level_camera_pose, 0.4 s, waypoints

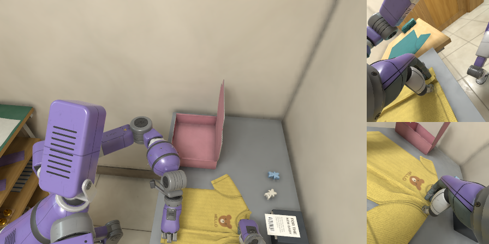R 228 986 306, 1 100 1, 10 -1 99, 20, tips 15 32 124, 20 65 125, 4 68 125, -12 66 122. L -48 987 331, 0 100 -1, 9 1 100, 22, tips 15 -30 123, 21 -65 125, 4 -67 125, -12 -67 122. Base. Camera 1002, 1 74 67, 100 -1 0
R557747327501600501510499599020t500500500i500500500m500500500r500500500 L488747333500600499509501600022t500500500i500500500m500500500r500500500 B500500500

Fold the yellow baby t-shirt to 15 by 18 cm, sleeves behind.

R557748326500600501510499599024t499496501i501501500m500497500r500499500 L488747333500600500509500600005t501486496i500506499m500504499r500504500
